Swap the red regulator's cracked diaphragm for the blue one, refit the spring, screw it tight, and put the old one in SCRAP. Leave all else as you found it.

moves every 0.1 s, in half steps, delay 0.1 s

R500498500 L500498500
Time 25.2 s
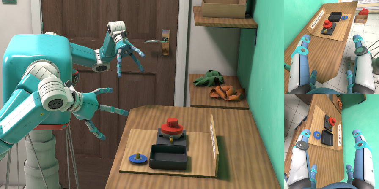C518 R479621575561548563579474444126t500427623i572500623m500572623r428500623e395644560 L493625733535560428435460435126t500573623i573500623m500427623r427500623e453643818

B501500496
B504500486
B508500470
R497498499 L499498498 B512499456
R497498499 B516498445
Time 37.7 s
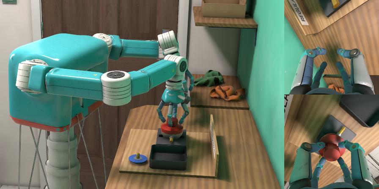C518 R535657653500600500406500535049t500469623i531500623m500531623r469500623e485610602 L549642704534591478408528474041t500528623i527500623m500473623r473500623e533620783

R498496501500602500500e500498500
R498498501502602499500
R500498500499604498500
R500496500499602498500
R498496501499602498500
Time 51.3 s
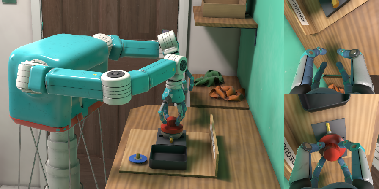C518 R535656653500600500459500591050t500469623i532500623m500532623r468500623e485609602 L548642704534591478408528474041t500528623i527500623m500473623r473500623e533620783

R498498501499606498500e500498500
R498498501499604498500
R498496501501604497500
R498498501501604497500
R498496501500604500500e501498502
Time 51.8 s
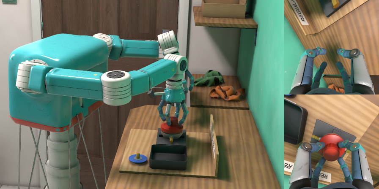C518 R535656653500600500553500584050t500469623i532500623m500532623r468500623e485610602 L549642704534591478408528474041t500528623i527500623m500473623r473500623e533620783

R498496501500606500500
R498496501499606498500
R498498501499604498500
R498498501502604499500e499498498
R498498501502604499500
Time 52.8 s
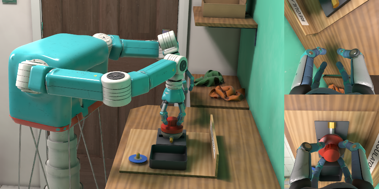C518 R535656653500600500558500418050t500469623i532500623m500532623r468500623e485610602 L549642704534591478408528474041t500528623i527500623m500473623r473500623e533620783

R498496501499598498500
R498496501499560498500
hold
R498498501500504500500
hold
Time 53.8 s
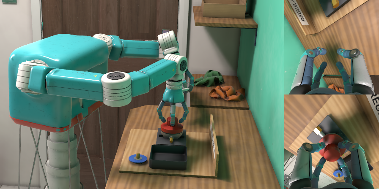C518 R534656653500600500496500400043t500472623i529500623m500529623r472500623e485610602 L549642704534591478408528474041t500528623i527500623m500473623r473500623e533620783

R498498501500452500500t500510494i482500491m500481491r518500491
R500500500500412500500t500521488i468500480m500467480r532500480
R501498502500394500500t500527484i462500473m500462473r538500473
R499496503500388500500t500525485i463500475m500463474r537500474e500492500
R499496503500388500500i464500475
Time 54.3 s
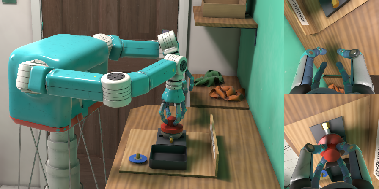C518 R534656653500600500549500413034t500477622i524500622m500524622r476500622e485611602 L548642704534591478408528474041t500528623i527500623m500473623r473500623e533620783

R501496502501390502500
R501496502501390502500
R499496503500390500500
R499496503500390500500
R499496503501390502500
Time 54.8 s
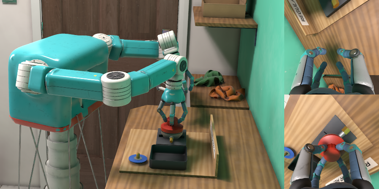C518 R534656653500600500600500497034t500477622i524500622m500524622r476500622e485610602 L548642704534591478408528474041t500528623i527500623m500473623r473500623e533620783

R499496503501390502500e500492500
R499496503500390500500
R499496503500388500500
R499496503501390502500
R499496503499388503500
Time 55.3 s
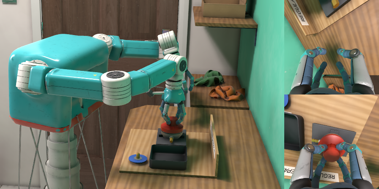C518 R535656653500600500553500584034t500477622i524500622m500524622r477500622e485609601 L548642704534591478408528474041t500528623i527500623m500473623r473500623e533620783

R499496503498388501500
R499496503500390500500
R499496503501390502500e501494502
R499496503501390502500
R497496503500390500500
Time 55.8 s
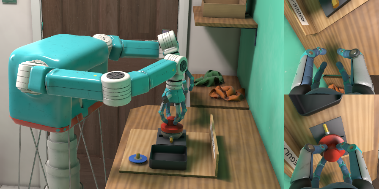C518 R535656653500600500454500589034t500477622i524500622m500524622r477500622e485609602 L549642704534591478408528474041t500528623i527500623m500473623r473500623e533620783

R497496503500388500500
R499496503498388501500
R499496503498390501500
R498496501500394500500e499492498
R498494501500420500500
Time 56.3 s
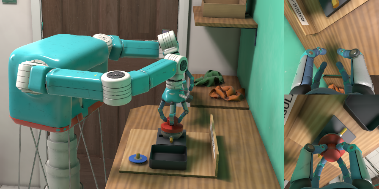C518 R535656653500600500400500507034t500477622i524500622m500524622r477500622e485610602 L548642704534591478408528474041t500528623i527500623m500473623r473500623e533620783

R498490501500450500500
R498490501500476500500
R497494499500492500500
hold
R498496501
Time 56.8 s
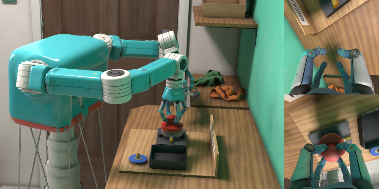C518 R535655653500600500407500464034t500477622i524500622m500524622r477500622e485608602 L549642704534591478408528474041t500528623i527500623m500473623r473500623e533620783

R498492501
R498476501500496500500
R494456502500492500500
R479440508500488500500
R460438512500484500500
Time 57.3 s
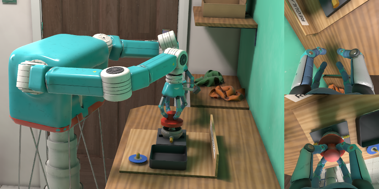C518 R534649654500600500408500460034t500477622i524500622m500524622r477500622e485606602 L549642704534591478408528474041t500528623i527500623m500473623r473500623e533620783

R435464520500482500500
R417498524500482500500
R415530524500482500500
R427550522500482500500
R443570519500482500500e495538487
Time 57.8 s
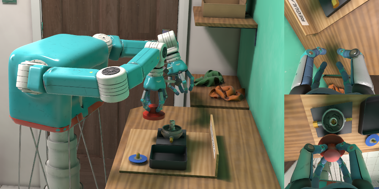C518 R515648659501600500416501445034t500477622i524500622m500524622r477500622e482605596 L548642704534591478408528474041t500528623i527500623m500473623r473500623e533620783

R460580512500484500500
R475574507501486502500
R489560504501488502500
R496540501500490500500
R498522501
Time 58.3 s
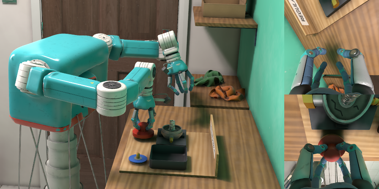C518 R508667661500600500424500434034t500477622i524500622m500524622r477500622e481616594 L549642704534591478408528474041t500528623i527500623m500473623r473500623e533620783

R498508501500498500500
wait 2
R498496501t500519491i471499484m500471484r530499483
R498494501t500507497i489500496m500489496r511500496
Rt500499500i501500500m500501500r499500500
R498492501t500498500i502500500m500502500r498500500
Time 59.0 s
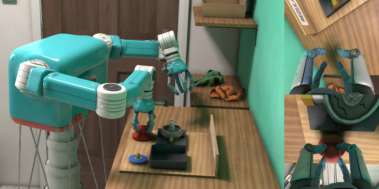C518 R508669661500600500426500433035t500476622i524500622m500525622r476500622e481618594 L549642704534591478408528474041t500528623i527500623m500473623r473500623e533620783

R498472501499500498500t500497500i502500500m500502500r498500500
R502452499499502496500t500497500i503500500m500503500r497500500
R519444493497504486500
R538444486497506474500t500497500i504500500m500503500r496500500
R549448482497508467500t500497501m500503500r496500500
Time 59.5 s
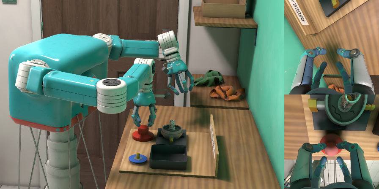C518 R510661661505600499425503434043t500472622i528500623m500529623r472500623e482613594 L548642704534591478408528474041t500528623i527500623m500473623r473500623e533620783

R555454482497510467500t500497501
R557458481495510470500
R555462482496508472500i501500500
R544468486497506475500t500499500
R526478490499504481500
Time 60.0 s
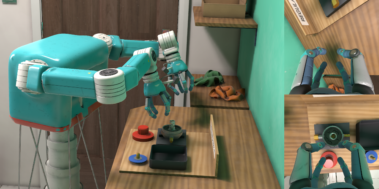C518 R525649656533594494423523440049t500469623i531500623m500531623r469500623e480605592 L549642704534591478408528474041t500528623i527500623m500473623r473500623e533620783

R511486496
hold
hold
R498498501
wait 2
R504512499t500504500i496500500m500496500r504500500
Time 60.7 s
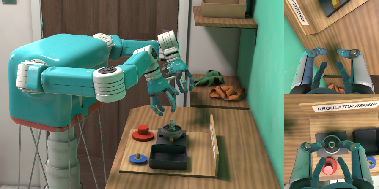C518 R529646654540591493424529441050t500468623i532500623m500532623r468500623e480603592 L549642704534591478408528474041t500528623i527500623m500473623r473500623e533620783

R512524498
R516530496t500504500
R514532497t500504500i496500500m500496500r504500500
R510532498t500504500i496500500m500496500r504500500
R506526500t500504500i496500500m500496500r504500500
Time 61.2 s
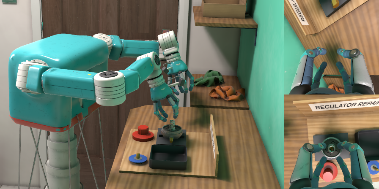C518 R533653653540591493424529441041t500473623i528500623m500527623r472500623e480607592 L549642704534591478408528474041t500528623i527500623m500473623r473500623e533620783

R502520499t500504500i496500500m500496500r504500500
R499514498t500504500i496500500m500496500r504500500
Rt500504500i496500500m500496500r504500500
Rt500504500i496500500m500496500r504500500
Rt500504500i496500500m500496500r504500500
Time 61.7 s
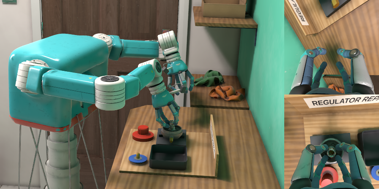C518 R534658653540591493424529441029t500479623i522500623m500522623r478500623e480610592 L549642704534591478408528474041t500528623i527500623m500473623r473500623e533620783

Rt500504500i496500500m500496500r504500500
Rt500504500i496500500m500496500r504500500
R498498501498500501500t500504500i496500500m500496500r504500500
Rt500499500i496500500m500500501r504500500
Rt500501500i499500500m500499500r501500500
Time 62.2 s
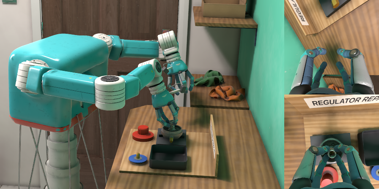C518 R534658653540591493424529441020t500484623i517500623m500517623r483500623e481610592 L549642704534591478408528474041t500528623i527500623m500473623r473500623e533620783

R500494500t500505497i494500497m500494497r505500497 L497498497
R500478500t500509496i490500494m500488494r510500495 L490500474502506499500e508486480
R493462498t500510495i487500493m500486493r512500494 L484504450503512501500e512480464
R468466482501496502500t500508496 L479504444503514501500
R441482466500490506500i489500495m500488494 L482504451500512500500
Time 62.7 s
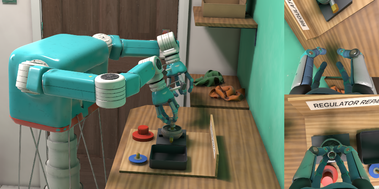C518 R533654653540591493424528441016t500486622i515500622m500515622r485500622e481608592 L547643699533592478406528479041t500528623i527500623m500473623r473500623e535618779

R424506455499488509500 L490502472500506500500
R419526453500488511500
R420544455502486510500i490500495
R425552457502486510500
R443554466502488510500
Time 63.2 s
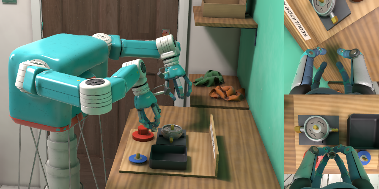C518 R514658642534594497429523433015t500486622i515500622m500515622r486500622e469610577 L545644692531592476405528484041t500528623i527500623m500473623r473500623e536618772

R462552478501490508500
R481542490
R493526498
R499510503
R498502501
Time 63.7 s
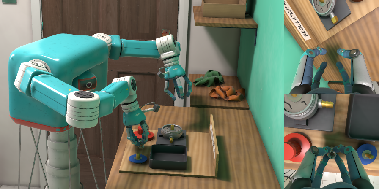C518 R505671636529596500433520428015t500486622i515500622m500515622r486500622e462617570 L545644692531592476405528484041t500528623i527500623m500473623r473500623e536618773

hold
hold
R498498501t500505498i492500497m500491496r508500496 L490502474500506500500
R498494501t500502499i497500499m500497499r503500499 L479506444501514502500
Rt500499500i501500500m500501500r499500500 L472508417503520501500
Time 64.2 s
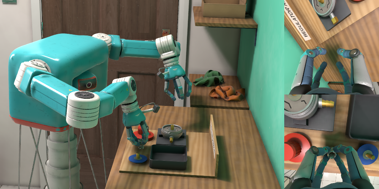C518 R505671637529596500433520428015t500486622i515500622m500515622r486500622e462617570 L544645690531592476405528485041t500528623i527500623m500473623r473500623e536618771

Rt500498500i502500500m500502500r498500500 L469510403503524501500
R500494500t500497500i503500500m500503500r497500500 L467512397500526500500
R500488500t500496500i504500500m500504500r496500500 L466514400500524500500
R498468501t500490500i509500500m500509500r491500500 L473510420500520500500
R496450495r491500500 L479504444498514501500
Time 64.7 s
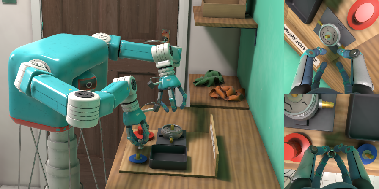C518 R505670636528596500433520429023t500482623i518500622m500519623r482500622e462616570 L536648665524593472404527506041t500528623i527500623m500473623r473500623e536618748

R490448467499510496500t500493500 L490500472498508501500
R481460437499522492500i504500501r496500501
R476474415500528489500
R473488414501526491500m500501501
R478494429500520494500
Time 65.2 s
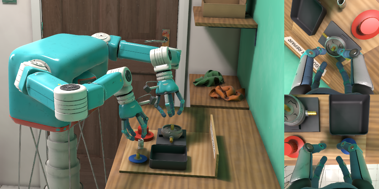C518 R502660624533594496425523438040t500473623i527500623m500526623r473500623e452609562 L534649657521593470404526513041t500528623i527500623m500473623r473500623e535618741

R485494452498514494500m500501500
R491496476499508496500
hold
L498498501
hold
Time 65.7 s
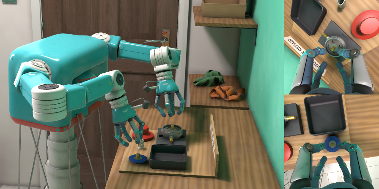C518 R499659613536593491420526447041t500473623i527500623m500527623r473500623e441607557 L534649657521593470404526513041t500528623i527500623m500473623r473500623e535618741

R500498500t500503500i495500500m500496500r505500500 L498500501t500496500i496500500m500504500r504500500
R506510498t500504500 L499510496t500495500i495500500m500505500r505500500
R511522496i494500500m500496501r506500500 L501520491t500495500i495500500m500505500r505500500
R512530493t500504501i494500500m500495501r506500500 L502526489t500495500i495500500m500505500r505500500
R512530493t500504501i494500500m500495500r506500500 L502528489t500495500i495500500m500505500r505500500e495524491
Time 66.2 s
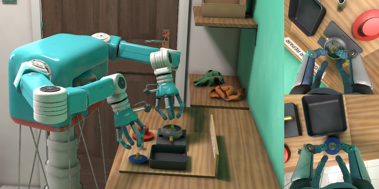C518 R501662612536593491419526447034t500477623i522500623m500524623r478500623e441609557 L534653655521593470404526513032t500522623i522500623m500478623r478500623e534620741

R509530495t500504501i494500500m500494500r506500500 L499526492t500495500i495500500m500505500r505500500
R506526498t500506500i494500500m500493500r506500500 L498524494t500495500i494500500m500506500r506500500
R502518499t500506500i494500500m500494500r506500500 L499518498t500495500i494500500m500506500r506500500
R500512500t500506499i494500499m500493499r506500499 L498512501t500495500i494500500m500506500r506500500
R498504501t500506499i494500499m500493499r506500499 Lt500495500i494500500m500506500r506500500
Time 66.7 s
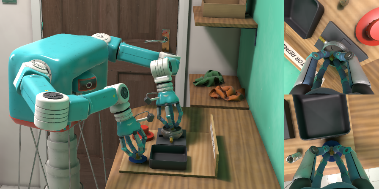C518 R503670611536593491419526447017t500485624i514500624m500515624r486500624e442613557 L535660654521593470404526513016t500515623i515500624m500485624r485500624e533624739

Rt500506500i494500500m500494500r506500500 Lt500495500i494500500m500506500r506500500
Ri499500500m500499500r501500500 Lt500495500i494500499m500502499r506500499
Rt500501499i497500498m500497498r503500498 Lt500498499i496500498m500505498r505500498
Rt500504497i491500495m500491495r508500495 Lt500495496i491500494m500511494r510500494
Rt500507495i486500492m500486492r513500492 Lt500492494i486500491m500516491r514500491
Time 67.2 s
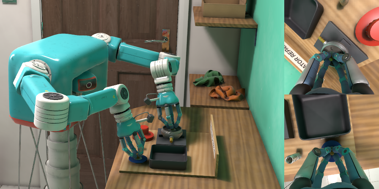C518 R503670611536593491420526447010t500489624i512500624m500512624r489500624e442614557 L535660654521593470404526513010t500511624i511500624m500488624r489500624e533625739

Rt500509495i485500492m500485492r515500492 Lt500491495i485500491r515500491
Li486500492r514500492
Rr514500493
L500494500
R501492502 L500488500
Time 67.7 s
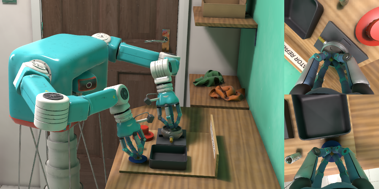C518 R503670611536593491419526447007t500490622i511500623m500511623r490500623e442614557 L535660654521593470404526513007t500510623i510500623m500489623r490500623e533625739

R501474508 L498478501
R506454521501498502500 L499470504499498498500
R515446548 L499460522499494498500
R524446572499498503500 L501454544500488500500
R528454588499498504500 L504460571500484500500
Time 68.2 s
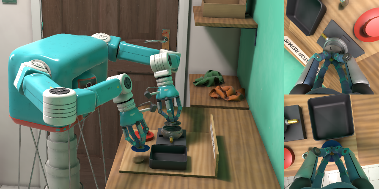C518 R505661618535593492420526446007t500490622i511500623m500511623r490500623e447611560 L535653657523593470404527510007t500510623i510500623m500489623r490500623e534621740

R527460592501498504500 L505470590500482500500
R527464592501498504500 L506478598499482498500
R529466592 L506484598499482498500e504506588
R529468592501498502500 L507486600499482498500
R526468588501496502500 L507486600498482501500
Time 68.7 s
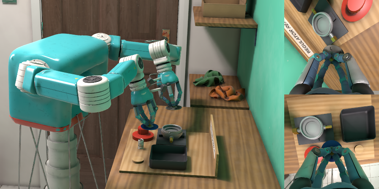C518 R514652643532595493420523445007t500490622i511500623m500511623r490500623e470607577 L537647682529592474404528494007t500510623i510500623m500489623r490500623e537619760

R518472568501498502500 L505484596498482501500
R513478548 L504484592499482498500
R506486523 L503486573499486498500
L502490552499490498500
L501494525
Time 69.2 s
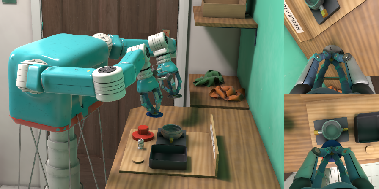C518 R518647657530595494420522444007t500490622i511500623m500511623r490500623e480603592 L539644705534591477407529479007t500510623i510500623m500489623r490500623e533618783

hold
hold
L497496499
hold
R510502498499500498500
R530510495497498492500
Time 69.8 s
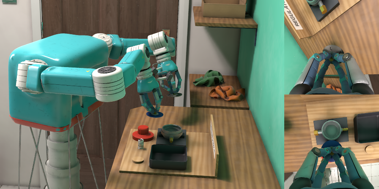C518 R518647656531595494420522444007t500490622i511500623m500511623r490500623e480603591 L539644707534591477407529478007t500510623i510500623m500489623r490500623e532617787

R552520492497498486500
R568528488497500480500
R560534489497500480500
R534536494497500486500
R512530498
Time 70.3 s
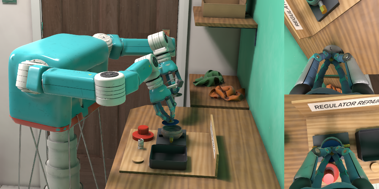C518 R533654654543590491424531443007t500490622i511500623m500511623r490500623e481607592 L539644707534591477407529478007t500510623i510500623m500489623r490500623e532617787

R498524501
R494518502499500498500
R496514501
R500510500
hold
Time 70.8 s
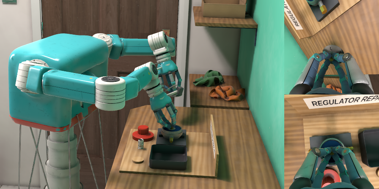C518 R533661654545589491425533443007t500490623i511500623m500511623r490500623e481611592 L539644707534591477407529478007t500510623i510500623m500489623r490500623e532617786

hold
Rm500487494r514501492
hold
Rt500504498i492500496m500493497r507500496
R498494501t500501500i499500500m500500499r500500501
Rt500499500i501500500m500501500r498500500
R498494501t500497500i503500500m500503500r497500500
R496482499500498500500t500496499i504500499m500503499r497500499
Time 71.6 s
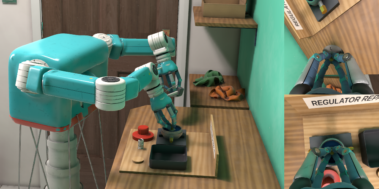C518 R534661654545589491425532443010t500489623i512500624m500512624r489500624e481611593 L539644707534591477407529478007t500510623i510500623m500489623r490500623e532617787

R493462498t500492499i508500499m500507499r491500499
R474458488501494502500t500485500i515500499m500515500r484500500
R440474471501490504500t500483501i517500500m500517500r482500500
R418494457499486504500
R411506454499484504500i507500500
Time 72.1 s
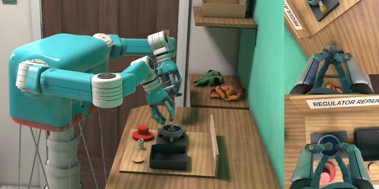C518 R527654651544590493427531439037t500474623i525500623m500525623r475500623e477607587 L539644707534591477407529478007t500510623i510500623m500489623r490500623e532617787

R411514456501484504500
R414516457501484504500
R425512463499486504500
R443506472499490504500
R466502483501494502500
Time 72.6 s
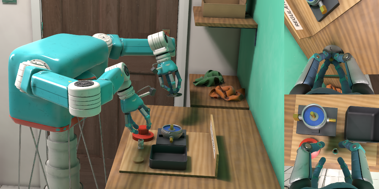C518 R504658639542591500436529429051t500468623i532500623m500532623r468500623e462608570 L538644707534591477407529478007t500510623i510500623m500489623r490500623e532617787

R485500493
hold
hold
hold
hold
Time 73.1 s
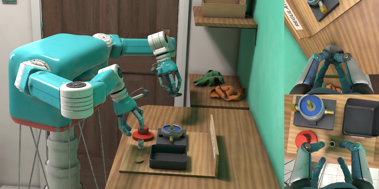C518 R500659637541591501437529428051t500468623i532500623m500532623r468500623e458608567 L539644707534591477407529478007t500510623i510500623m500489623r490500623e532617787

R506510500t500505500i495500500m500496500r504500500
R515524499
R516530498t500505500i495500500m500496500r504500500
R515532501t500506500i495500500m500496500r504500500
R513530502500500500500t500505500i495500500m500496500r504500500
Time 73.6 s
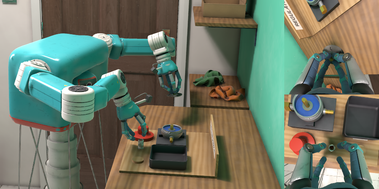C518 R503664636541591501437529428042t500473623i527500623m500528623r472500623e459611567 L539644707534591477407529478007t500510623i510500623m500489623r490500623e532617786

R508528499t500505500i495500500m500496500r504500500
R504520499t500505500i495500500m500496500r504500500
R500512500t500505500i495500500m500496500r504500500
Rt500505500i495500500m500496500r504500500
R498500501t500505500i495500500m500496500r504500500
